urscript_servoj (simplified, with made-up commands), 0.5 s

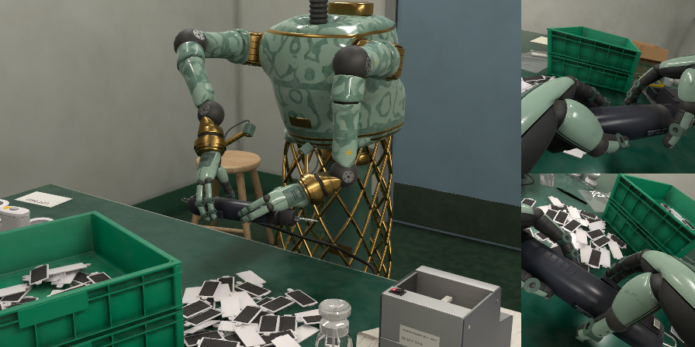R joints 103 2 46 79 72 23 -85, 473 53 114, -13 32 -94, 98 19 -7, 71, tips 13 -2 105, 18 81 105, 3 81 105. L joints 103 13 -3 100 -52 67 70, 458 109 113, 17 -85 -50, -98 -17 -5, 31, tips 11 -17 105, 16 -61 105, 3 -59 105. Torso joints 684. Camera 1559 1006 617, -75 -59 -29, -62 79 -1
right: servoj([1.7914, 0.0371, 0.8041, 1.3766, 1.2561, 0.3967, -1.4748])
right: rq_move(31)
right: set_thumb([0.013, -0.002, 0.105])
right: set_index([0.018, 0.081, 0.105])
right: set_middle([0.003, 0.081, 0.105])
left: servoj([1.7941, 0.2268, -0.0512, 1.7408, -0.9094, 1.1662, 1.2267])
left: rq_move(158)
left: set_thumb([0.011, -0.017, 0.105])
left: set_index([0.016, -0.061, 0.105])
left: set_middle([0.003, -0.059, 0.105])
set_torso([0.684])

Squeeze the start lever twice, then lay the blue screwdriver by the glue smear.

right: servoj([1.7919, 0.0373, 0.8046, 1.3782, 1.2532, 0.3979, -1.4717])
right: rq_move(122)
right: set_thumb([0.013, 0.012, 0.105])
right: set_index([0.018, 0.062, 0.105])
right: set_middle([0.004, 0.063, 0.105])
left: servoj([1.7953, 0.2289, -0.0514, 1.7420, -0.9125, 1.1692, 1.2306])
left: rq_move(204)
left: set_thumb([0.018, -0.053, 0.090])
left: set_index([0.017, -0.036, 0.096])
left: set_middle([0.003, -0.046, 0.100])
